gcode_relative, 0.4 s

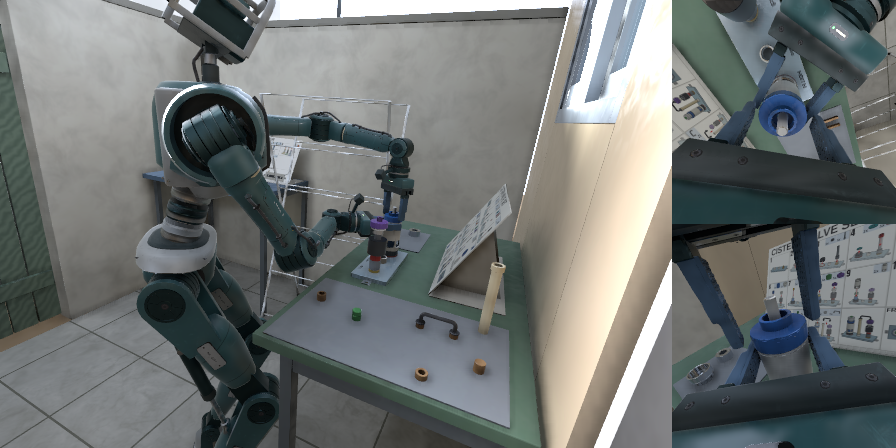R 571 67 118, 100 -8 -3, -8 -100 0, 59. L 567 69 152, 0 -2 -100, -22 98 -2, 72. Base. Camera 101 -912 458, 26 91 -31, 97 -25 7

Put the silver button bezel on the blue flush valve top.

T1 G91 G1 X0.3 Y0.4 Z-1.5 A0.0 B0.0 C0.0 S79.6
T2 G91 G1 X-0.9 Y0.2 Z36.2
